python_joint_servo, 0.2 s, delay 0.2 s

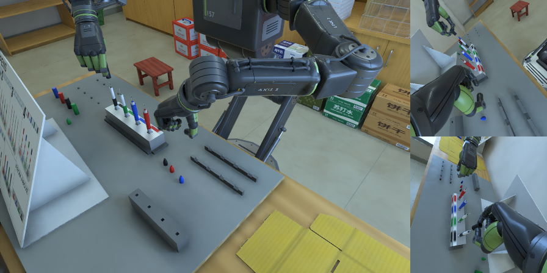R joints 81 42 -71 102 88 -64 -2, 498 -81 994, 2 4 -100, 50 87 4, 2, tips 18 34 106, 19 58 108, 6 45 65, -10 42 58, -22 41 53. L joints 72 54 -69 93 108 -72 -52, 474 203 925, -1 -1 -100, -8 100 0, 9, tips 17 -30 106, 18 -64 108, 6 -43 74, -10 -40 66, -22 -39 60. Torso joints 392. Base. Camera 790 610 1361, -52 -54 -66, -70 72 -3
right.servo_j([1.417, 0.741, -1.248, 1.782, 1.530, -1.116, -0.037])
right.gripper.move(0.002)
right.move_thumb(0.018, 0.034, 0.106)
right.move_index(0.019, 0.058, 0.108)
right.move_middle(0.006, 0.045, 0.065)
right.move_ring(-0.010, 0.042, 0.058)
right.move_little(-0.022, 0.041, 0.053)
left.servo_j([1.251, 0.944, -1.208, 1.624, 1.894, -1.262, -0.908])
left.gripper.move(0.009)
left.move_thumb(0.017, -0.030, 0.106)
left.move_index(0.018, -0.064, 0.108)
left.move_middle(0.006, -0.043, 0.074)
left.move_ring(-0.010, -0.040, 0.066)
left.move_little(-0.022, -0.039, 0.060)
torso.move(0.392)
base.move(0.000, 0.000, 0.000)

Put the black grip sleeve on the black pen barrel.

right.servo_j([1.401, 0.746, -1.250, 1.787, 1.519, -1.100, -0.041])
right.gripper.move(0.000)
right.move_thumb(0.018, 0.036, 0.105)
right.move_index(0.019, 0.054, 0.106)
right.move_middle(0.006, 0.045, 0.066)
right.move_ring(-0.011, 0.042, 0.057)
right.move_little(-0.021, 0.041, 0.053)
left.move_thumb(0.018, -0.030, 0.106)
left.move_middle(0.006, -0.044, 0.074)
left.move_little(-0.021, -0.040, 0.059)
